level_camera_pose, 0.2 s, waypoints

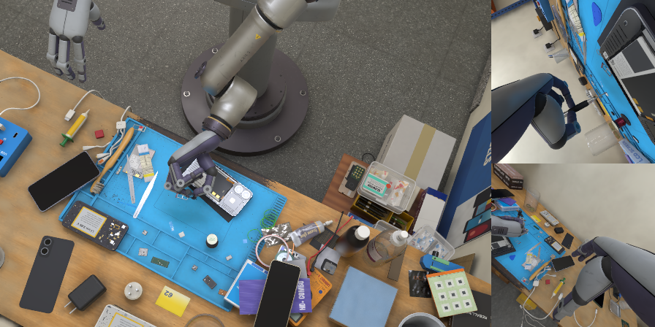R -258 879 591, 0 100 0, -28 0 -96, 106, tips 16 -12 136, 28 115 137, 6 116 138, -18 116 134. L -47 1053 332, 12 24 -96, 99 -5 11, 0, tips 18 -40 113, 24 -60 114, 6 -32 78, -11 -28 71. Camera 1154, 6 93 37, 100 -7 0
R435720398500600500472500404106t500500500i500500500m500500500r500500500 L488763333512524404599495511000t500500500i500500500m500500500r500500500

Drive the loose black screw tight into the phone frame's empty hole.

L495763335527519406596495526001t500491492i500508495m500500501
